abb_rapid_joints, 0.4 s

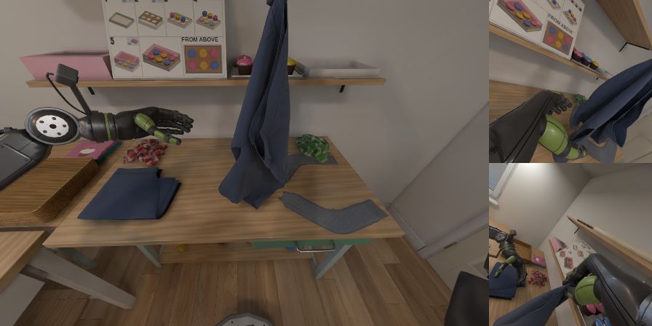R joints -47 143 92 62 135 -67 -20, 520 -118 1445, 27 42 -87, 46 73 50, 0, tips 15 40 125, 22 51 126, 5 51 126, -12 47 122, -28 49 109. L joints 79 60 -61 106 114 -40 53, 496 102 1203, -16 -91 -37, -98 18 0, 78, tips 15 0 125, 21 -93 125, 4 -93 125, -13 -94 122, -28 -95 107. Torso joints 429. Base. Head -7 40. Camera 108 -10 1407, 76 -9 -65, -12 -99 0
T_ROB_R: MoveAbsJ [-47.0,143.5,92.3,61.7,135.4,-66.7,-20.1], vmax, fine, tool0;
T_ROB_R: g_MoveTo 0.0;
T_ROB_R: Set_thumb [14.6,40.1,124.6];
T_ROB_R: Set_index [22.0,51.1,125.9];
T_ROB_R: Set_middle [4.6,50.7,126.0];
T_ROB_R: Set_ring [-12.4,46.8,122.0];
T_ROB_R: Set_little [-27.6,48.7,109.4];
T_ROB_L: MoveAbsJ [79.0,59.8,-61.3,106.2,113.9,-40.3,52.5], vmax, fine, tool0;
T_ROB_L: g_MoveTo 78.4;
T_ROB_L: Set_thumb [14.5,0.2,124.7];
T_ROB_L: Set_index [21.2,-93.0,125.4];
T_ROB_L: Set_middle [3.9,-93.3,125.2];
T_ROB_L: Set_ring [-12.6,-93.5,121.7];
T_ROB_L: Set_little [-28.1,-94.9,106.8];
Set_torso [429.0];
Set_base [0.0,0.0,0.0];
Set_head [-7.0,40.1];

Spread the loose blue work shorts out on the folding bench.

T_ROB_R: MoveAbsJ [-46.9,143.5,92.3,61.4,135.5,-67.0,-20.1], vmax, fine, tool0;
T_ROB_R: Set_thumb [19.4,74.9,106.6];
T_ROB_R: Set_index [18.3,30.3,116.0];
T_ROB_R: Set_middle [5.2,39.5,120.5];
T_ROB_R: Set_ring [-12.4,46.7,122.0];
T_ROB_R: Set_little [-27.5,48.7,109.4];
T_ROB_L: MoveAbsJ [79.1,59.8,-61.3,106.2,113.8,-40.3,52.6], vmax, fine, tool0;
T_ROB_L: g_MoveTo 78.7;
T_ROB_L: Set_thumb [14.9,0.7,124.5];
T_ROB_L: Set_index [21.2,-93.4,125.4];
T_ROB_L: Set_middle [3.9,-93.5,125.2];
T_ROB_L: Set_ring [-12.7,-93.7,121.7];
T_ROB_L: Set_little [-28.4,-94.7,107.1];
Set_head [-6.8,40.1];
